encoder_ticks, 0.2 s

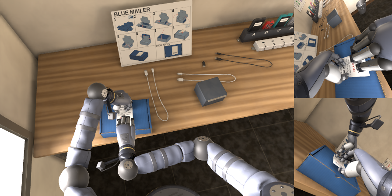R joints 47 -4 -80 92 152 105 -102, 531 86 902, 55 -19 -82, 80 -15 57, 21, tips 16 38 125, 21 74 125, 4 74 125, -12 75 122, -28 77 109. L joints 65 16 -54 63 75 -85 -50, 615 67 893, -1 18 -98, -7 98 18, 25, tips 15 -27 125, 21 -67 126, 4 -67 126, -13 -68 122, -27 -70 110. Torso joints 674. Base. Camera 216 93 1777, 42 -16 -89, -37 -93 -1
2578,1998,1142,3095,3773,3246,884,21,16,38,125,21,74,125,4,74,125,-12,75,122,-28,77,109,2787,2227,1438,2763,2900,1086,1483,25,15,-27,125,21,-67,126,4,-67,126,-13,-68,122,-27,-70,110,674,0,0,2048

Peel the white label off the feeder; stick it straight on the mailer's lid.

2575,1995,1140,3099,3770,3252,882,21,17,39,124,21,74,125,4,74,125,-12,74,121,-28,77,109,2785,2225,1434,2754,2896,1088,1479,29,15,-26,125,21,-74,127,4,-68,126,-13,-69,122,-27,-70,110,674,0,0,2048
